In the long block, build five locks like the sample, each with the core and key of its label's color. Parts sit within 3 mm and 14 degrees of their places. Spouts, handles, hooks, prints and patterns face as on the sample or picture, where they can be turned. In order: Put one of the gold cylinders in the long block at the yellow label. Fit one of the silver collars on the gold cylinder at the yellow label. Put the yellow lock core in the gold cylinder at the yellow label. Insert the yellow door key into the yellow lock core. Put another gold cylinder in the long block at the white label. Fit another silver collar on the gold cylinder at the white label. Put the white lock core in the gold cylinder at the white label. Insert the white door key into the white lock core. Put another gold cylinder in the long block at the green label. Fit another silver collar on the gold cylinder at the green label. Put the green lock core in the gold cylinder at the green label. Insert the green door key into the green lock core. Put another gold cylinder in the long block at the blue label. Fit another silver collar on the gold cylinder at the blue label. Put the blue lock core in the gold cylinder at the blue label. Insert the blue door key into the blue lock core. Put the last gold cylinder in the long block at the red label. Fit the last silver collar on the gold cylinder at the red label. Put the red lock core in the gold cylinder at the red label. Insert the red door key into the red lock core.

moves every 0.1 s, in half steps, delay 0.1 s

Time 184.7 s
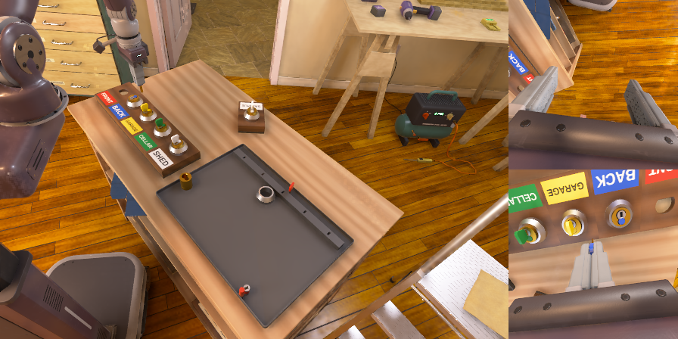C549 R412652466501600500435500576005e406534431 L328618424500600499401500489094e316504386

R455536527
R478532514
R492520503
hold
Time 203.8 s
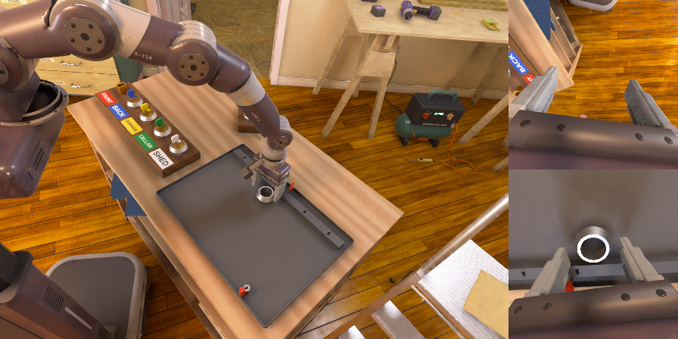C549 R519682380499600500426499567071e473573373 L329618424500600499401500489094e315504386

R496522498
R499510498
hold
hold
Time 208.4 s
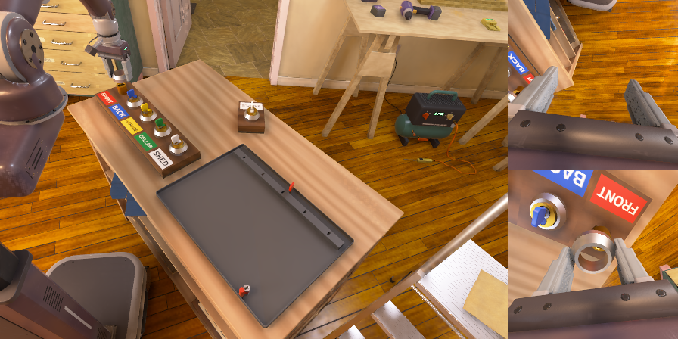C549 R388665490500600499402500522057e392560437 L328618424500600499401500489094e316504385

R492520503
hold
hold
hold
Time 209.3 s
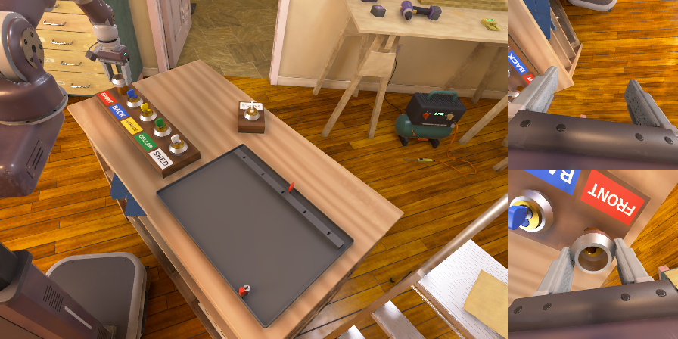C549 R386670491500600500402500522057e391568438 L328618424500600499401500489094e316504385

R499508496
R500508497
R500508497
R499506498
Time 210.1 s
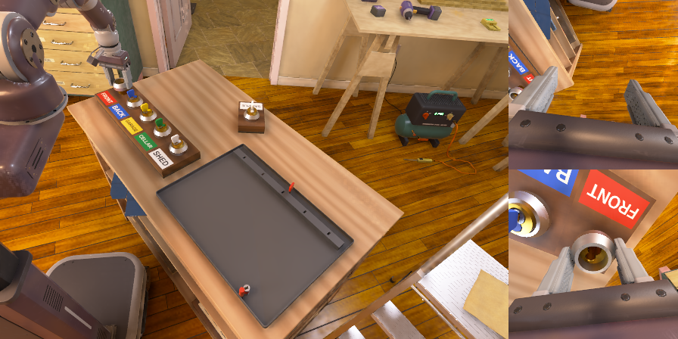C549 R386674491500600500402500522057e391572438 L328618424500600499401500489094e316504385

R499506498
R499508498
R500506497
R500508497
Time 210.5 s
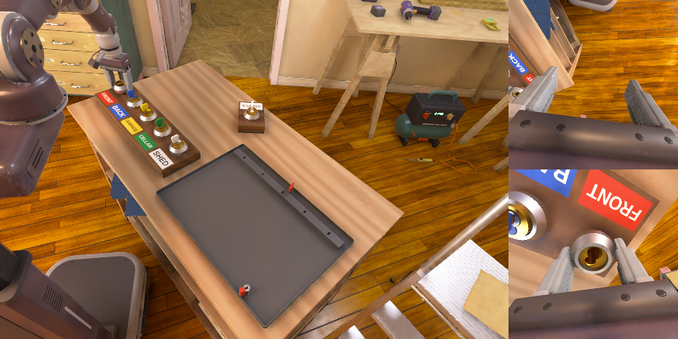C549 R386677491500600500402500522057e391574438 L328618424500600499401500489094e316504385

R500508497
R499508498
R499506498
R499504498
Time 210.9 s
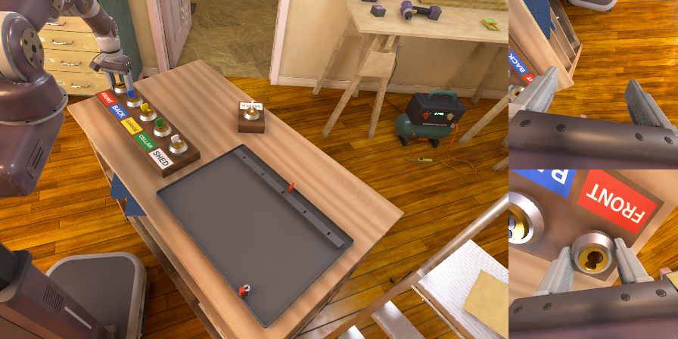C549 R386679491500600500402500522057e391577438 L328618424500600499401500489094e316504385

R500502497
hold
hold
R499498498
hold
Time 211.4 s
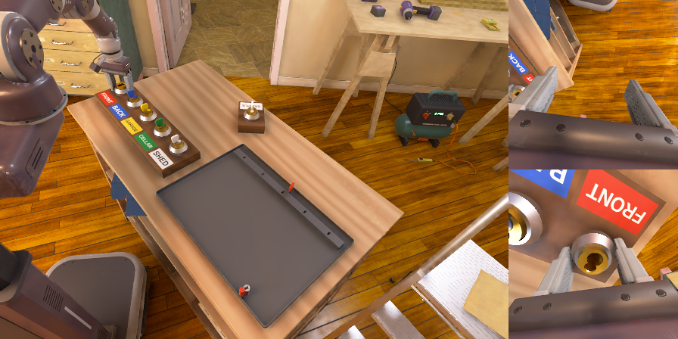C549 R386680491500600500402500522057e391578438 L328618424500600499401500489094e316504385

hold
hold
R500498497500500500511
hold
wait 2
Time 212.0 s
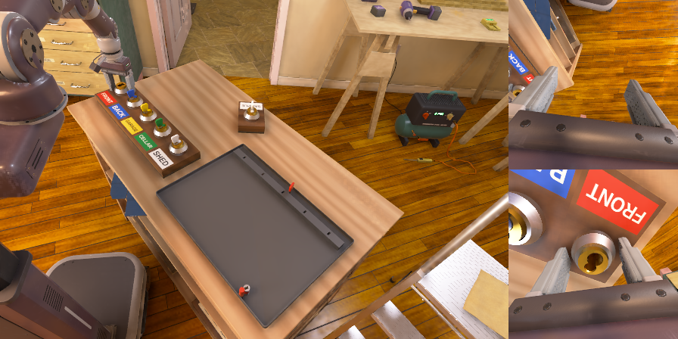C549 R386680491500600500402500522068e391578438 L328618424500600499401500489094e316504385

hold
R499486498
R499472498
R502450496
R504430492
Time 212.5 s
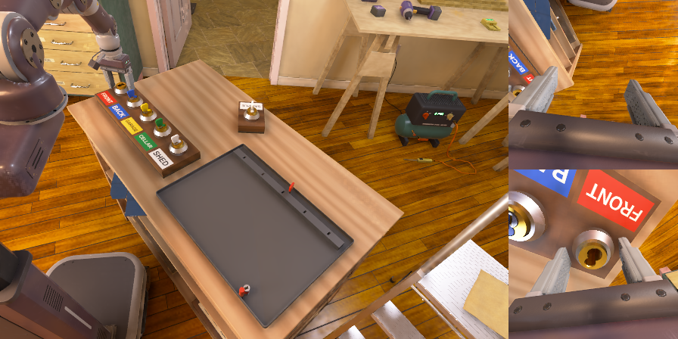C549 R386676491500600500402500522068e391575438 L328618424500600499401500489094e316504385

R518424468500496500500
R538434438500494500497
R552452417499492498500
R559470406497492500500
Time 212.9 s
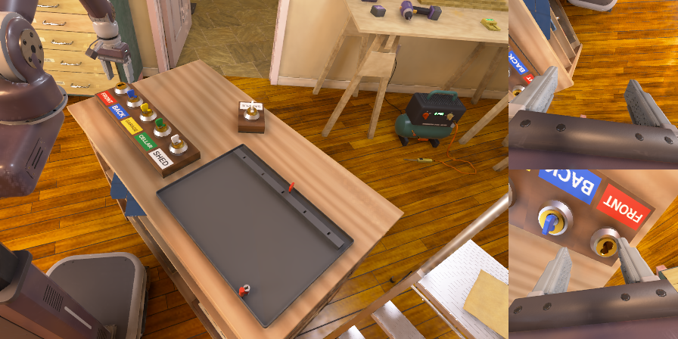C549 R391662483499600501402499519065e393556436 L328618424500600499401500489094e316504385

R560486402497490500500
R560494402497490500497
R561498399499490498500
R561500399499492498500
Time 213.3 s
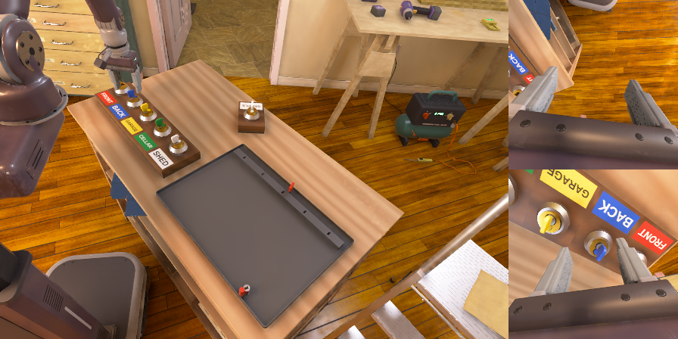C549 R403660466499600501401499513062e401543429 L328618424500600499401500489094e316504385

R562500401499490498500
R562498401499490498496
R561498399497490500500
R561500399497490500500
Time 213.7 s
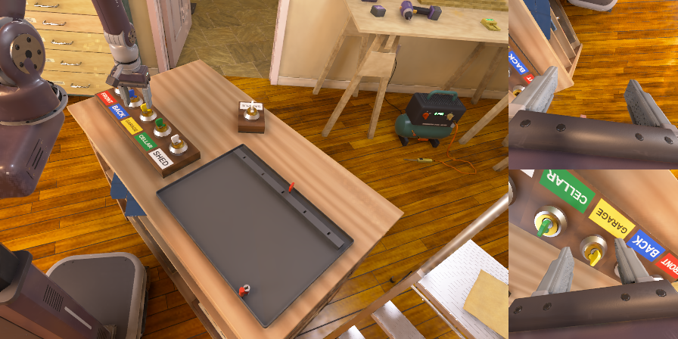C549 R417660443500600501400500505058e410537422 L328618424500600499401500489094e315504386

R561500399499492498500
R560498402499492498497e556492448 Le501500502
R560498402499490498500e553496431 Le502500503
R562498401500490500500e547500417 Le502500503
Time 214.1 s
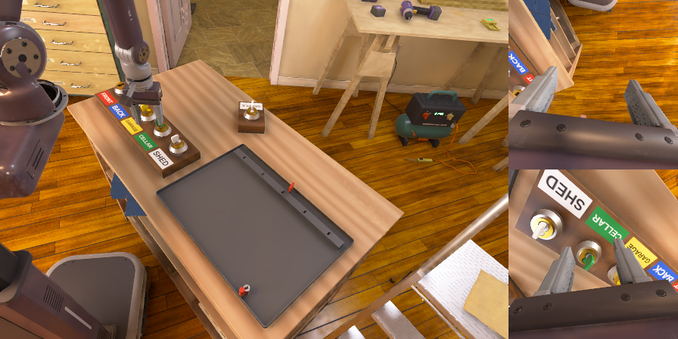C549 R430660423500600500400500499055e422534414 L328618424500600499401500489094e316504386

R561498399500490500500e541502410 Le502500503
R560498402500490500497e533504406 Le502500503
R560498402500490500500e536502413 Le502500503
R561498399499490498500e547500420
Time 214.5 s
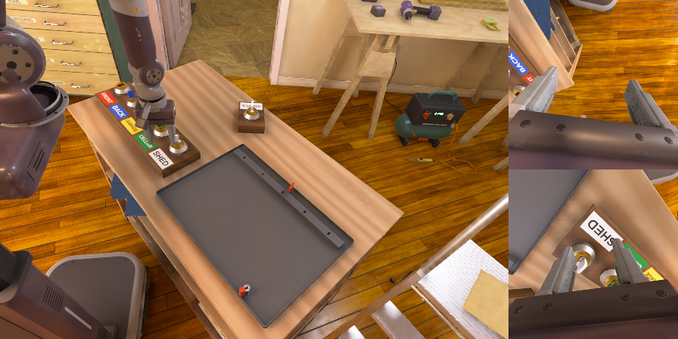C549 R443660403500600501400500492052e432534396 L329618424500600499401500489094e316504386

R561498399499492498500e547500427
R561500399497492500496e548502425
R562498401499490498500e537504420
R562498401499490498500e530506421 Le501500502
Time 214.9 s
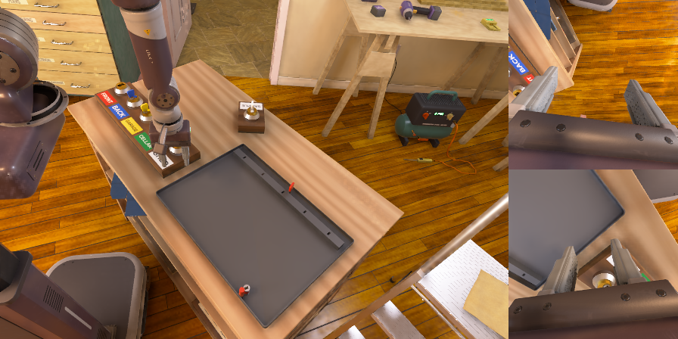C549 R455660383500600500401500485048e442534380 L329618424500600499401500489094e316504386

R561498399499490498500
R560498398497490500497
R561498399497490500500
R562498401499492498500
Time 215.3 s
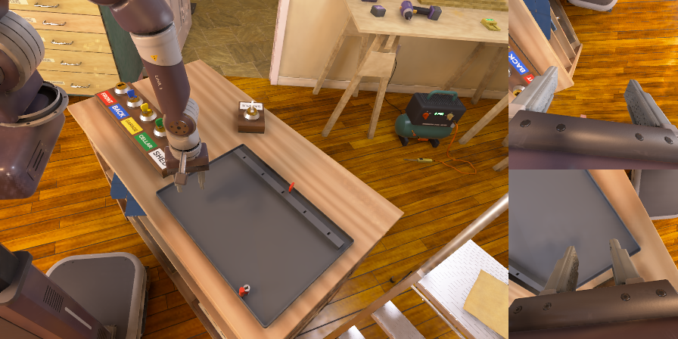C549 R468660363500600501402500478045e448535364 L328618424500600499401500489094e316503387

R561498399499492498500
R559498400497490500497
R559498400497490500500
R561498399499490498500
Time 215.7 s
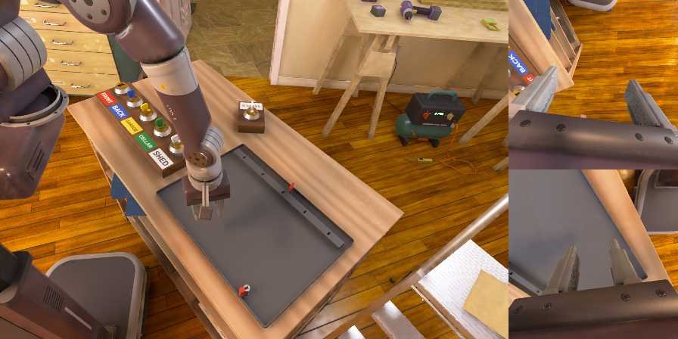C549 R479660345500600501404500473042e453538350 L329618424500600499401500489094e316503387

R560500402499490498500
R559502403497490500497
R555508408497492500500
R552518414499492498500
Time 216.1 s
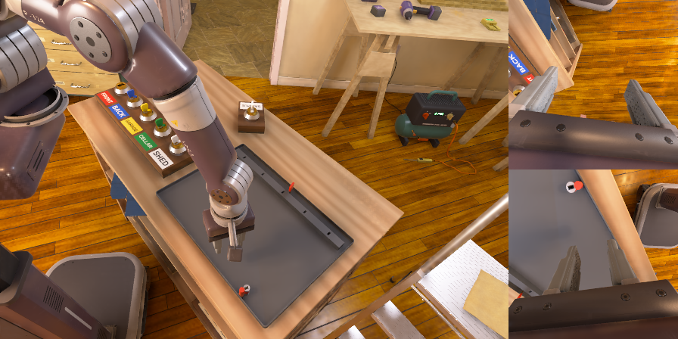C549 R494660322499600501406500466039e457545339 L329618424500600499401500489094e316503387

R543534428499494498500
R532550444499494498500
R521552466
R510542484
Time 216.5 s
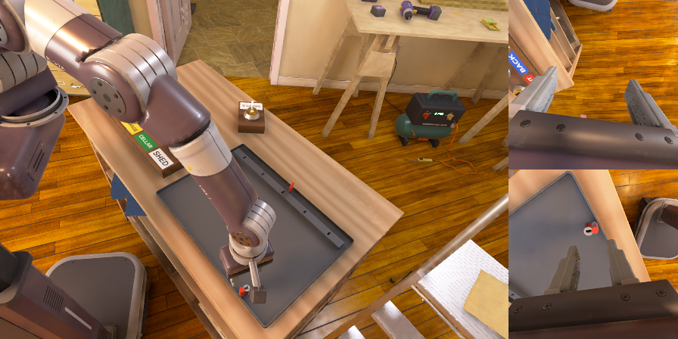C549 R502669309499600501408500462039e461558330 L329618424500600499401500489094e316503387

R502524496
hold
hold
hold
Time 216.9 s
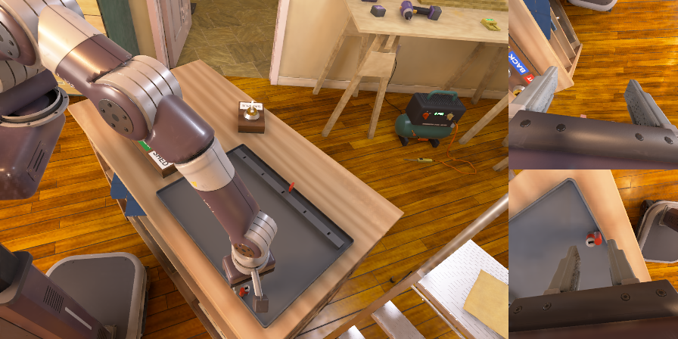C549 R503673308500600501408500461039e462564329 L329618424500600499401500489094e316503387

R497508500
R497518500500502500500
R497528500500504500500
R497536500
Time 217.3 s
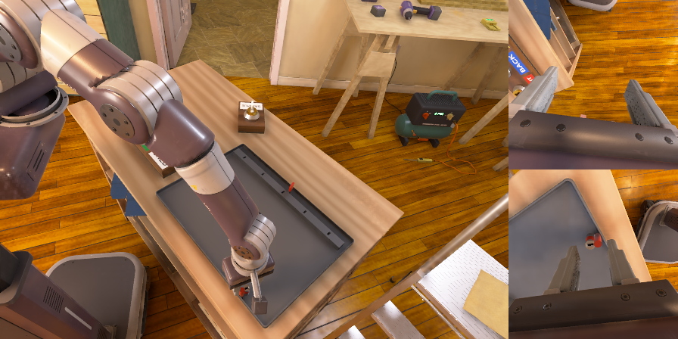C549 R503676308500600501407500462039e462566329 L329618424500600499401500489094e316503387

R496532501499502498500
R498522501
R498510501
hold
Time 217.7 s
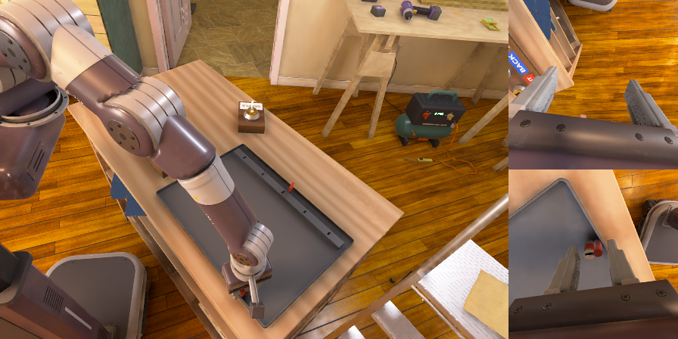C549 R503682308500600500407500463039e463571329 L329618424500600499401500489094e316503387

hold
R498498501500500500473
hold
hold
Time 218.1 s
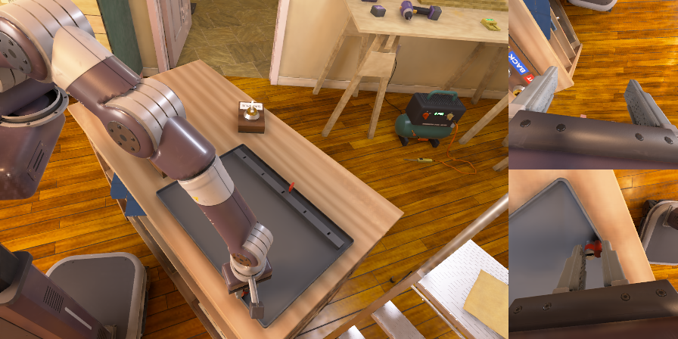C549 R503682308500600500407500463024e463572329 L329618424500600499401500489094e316503387

hold
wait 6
R498482501
R497462502
R497432505500502500500
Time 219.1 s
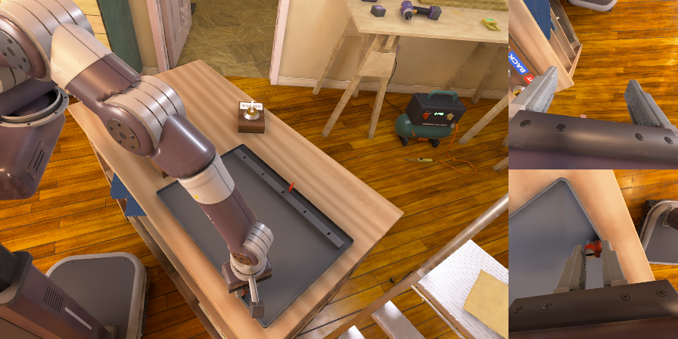C549 R503680308500600500407500463024e463571329 L329618424500600499401500489094e316503387

R490412513500506500500
R479402532501514502500
R467408551501522502500
R454428571501528502500e469420545
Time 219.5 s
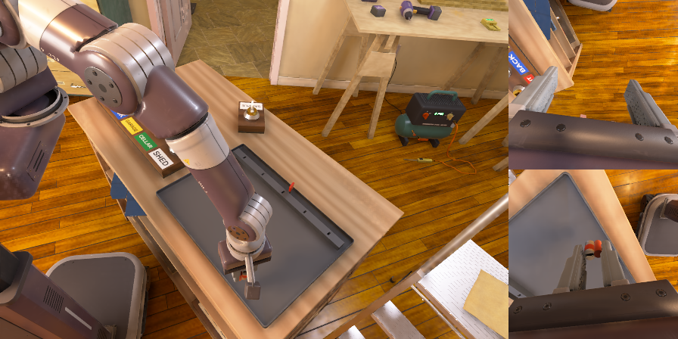C549 R500663312501600500405501470024e460555331 L329618424500600499401500489094e316503387

R446452583501534502500
R442474591501538502500
R440488592501540502500
R442498591501540502500
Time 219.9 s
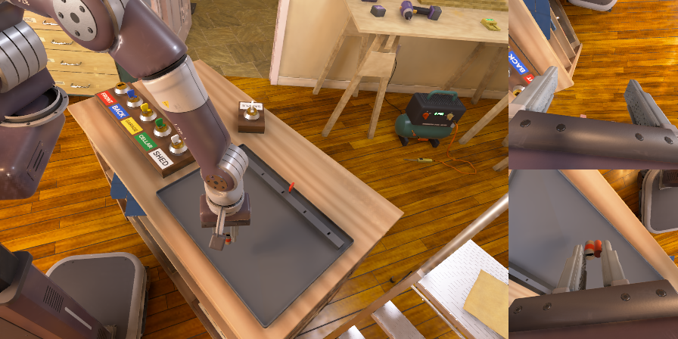C549 R489654329501600499400501495024e453540341 L328618424500600499401500489094e316503386

R440500592501540502500
R439498591501540502500
R439498591503540500500
R440498592503540500500
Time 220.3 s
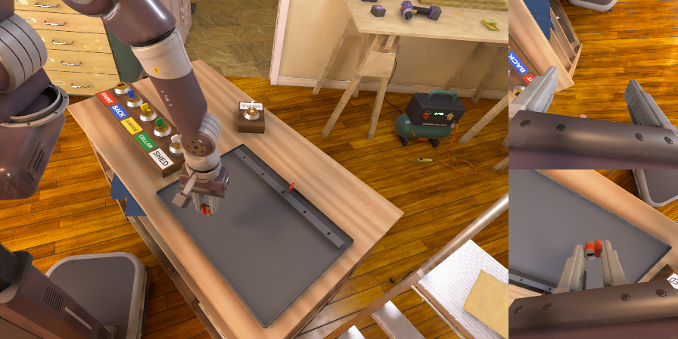C549 R477654348501600499403501523024e449534352 L329618424500600499401500489094e316503386

R440500592501540502500
R440500592501540502500
R442498591503540500500
R439498591503538500500
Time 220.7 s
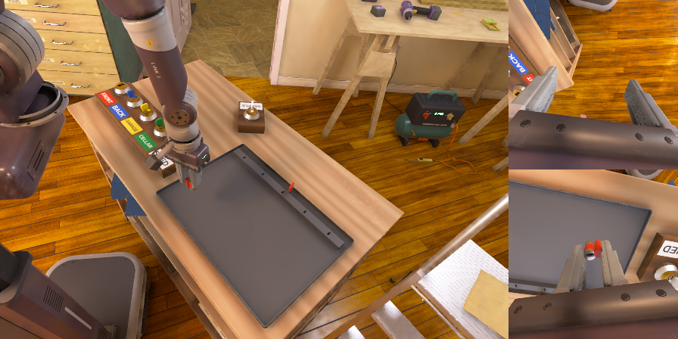C549 R465654367500600499414501550024e445531364 L329618424500600499401500489094e316503386

R437498592501540502500
R439500591501540502500
R440500592503540500500
R440498592503540500500
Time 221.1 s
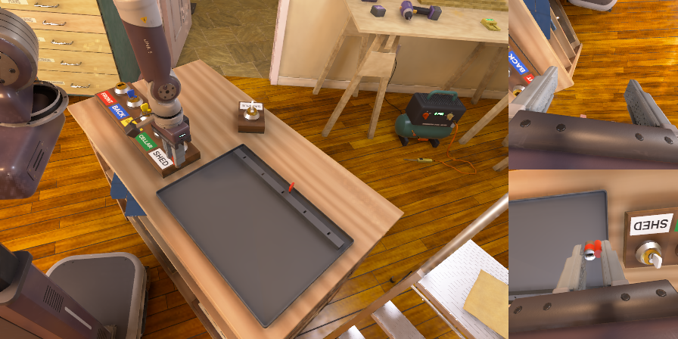C549 R453654386500600499431501573024e439529378 L329618424500600499401500489094e316503386

R440498592503540500500
R437498592501540502500
R437498592501540502500
R440498592503538500500
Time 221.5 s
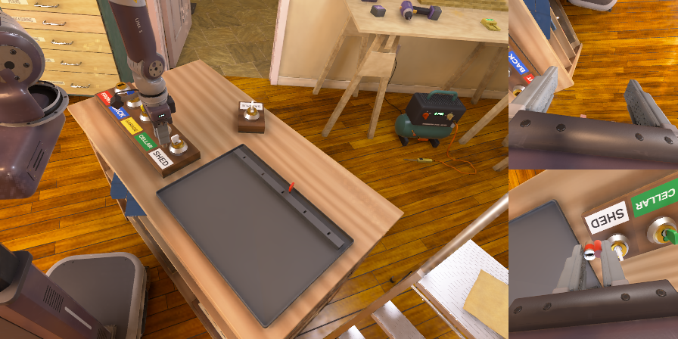C549 R441654405500600499455501589024e431529392 L329618424500600499401500489094e316503386

R439498591503538500500
R439498591501540502500
R439498591501540502500
R439498591501540502500
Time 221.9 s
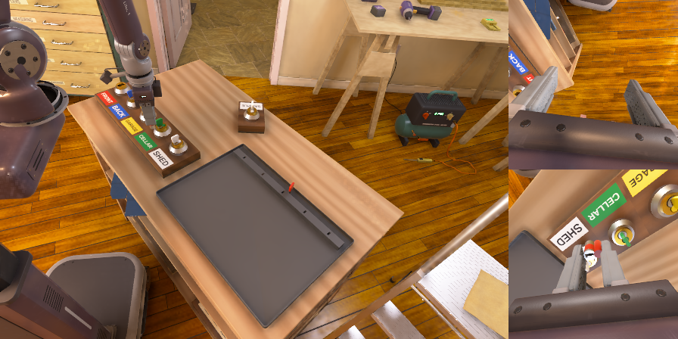C549 R429654423500600499482501598024e421530404 L328618424500600499401500489094e316503386

R439498591503540500500
R439498591503540500500
R441498590501540502500
R439498588501540502500
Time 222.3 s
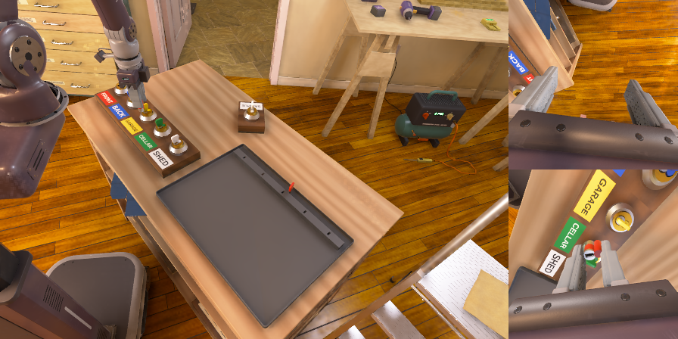C549 R417654442501600499510501599024e411533414 L328618424500600499401500489094e316503386

R439498591503540500500
R439498591503540500500
R441498590501540502500
R441498590501540502500
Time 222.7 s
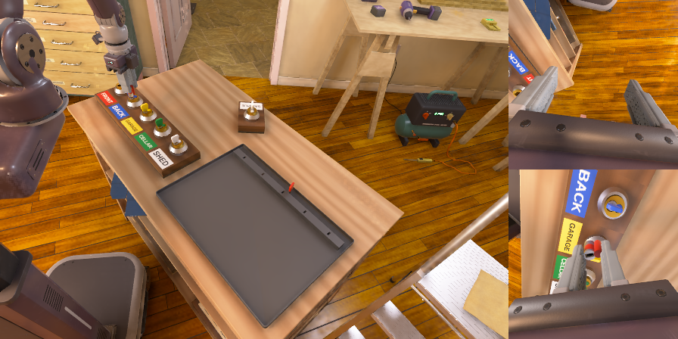C549 R405654461501600499538501592024e403538422 L328618424500600499401500489094e316503386

R441498590503538500500
R442502586503538500500
R446510583503536500500
R451524574503532500500
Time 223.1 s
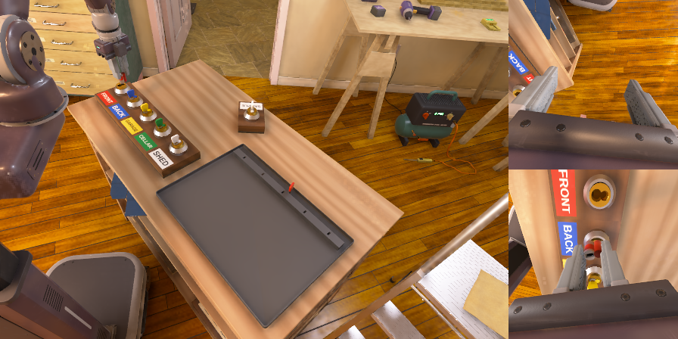C549 R393655480500600499562501578024e395547430 L328618424500600499401500489094e316503386

R458536563503528500500
R472540539501518502500
R486536518501510502500
R495520504
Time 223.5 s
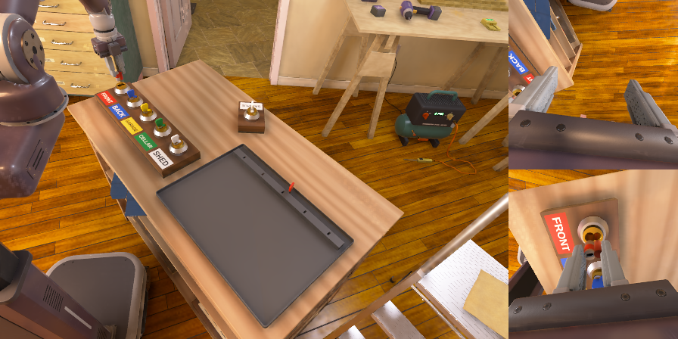C549 R386662491500600499574501567024e391562436 L328618424500600499401500489094e316503386

hold
R500498497502500499500
hold
R499498498
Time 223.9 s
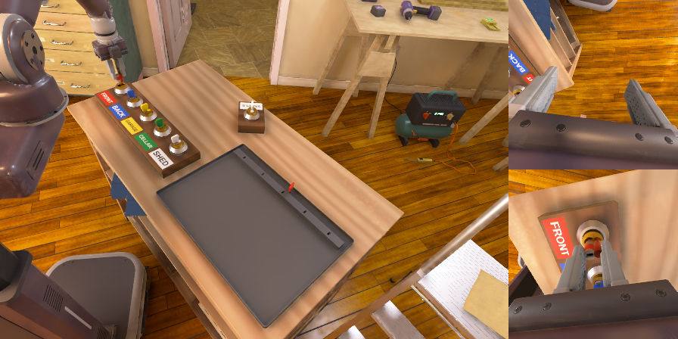C549 R386664491500600500575500566024e391565436 L328618424500600499401500489094e316503386

hold
hold
hold
R501496494
hold
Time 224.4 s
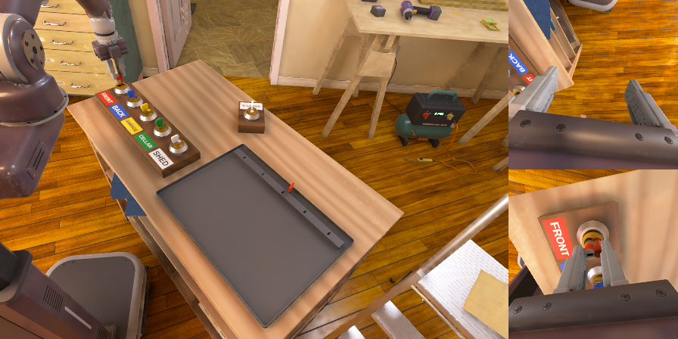C549 R386664491500600500575500566024e390565436 L328618424500600499401500489094e316503386

R500498497
hold
hold
R499500498
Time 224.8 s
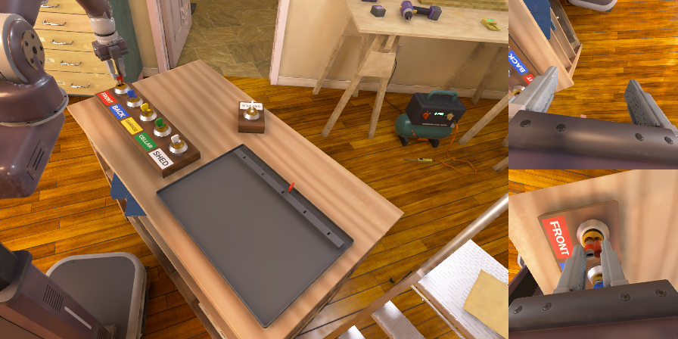C549 R386664491500600500575500566024e391564436 L328618424500600499401500489094e316503386

R499502496
R499506496
R499506498
R499508498
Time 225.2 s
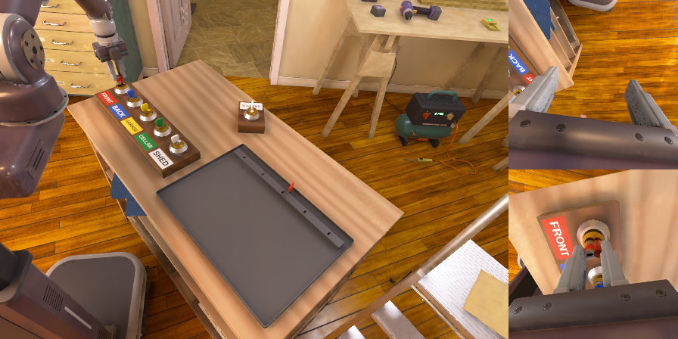C549 R386666491500600500575500566024e391565436 L328618424500600499401500489094e316503386

R499508498
R500508497
R500508497
R500508497502502499500
